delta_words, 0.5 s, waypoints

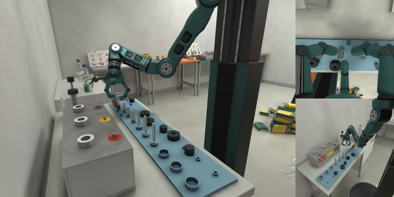R -164 269 801, 0 100 0, 5 0 100, 31, tips 0 -24 137, 20 12 136, -20 12 137. Base. Camera 376, -1 31 95, 100 4 0

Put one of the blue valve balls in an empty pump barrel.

R right 13 down 53 away 23 ccw 1 open 1t500500500i500501500m500500500 B500500500
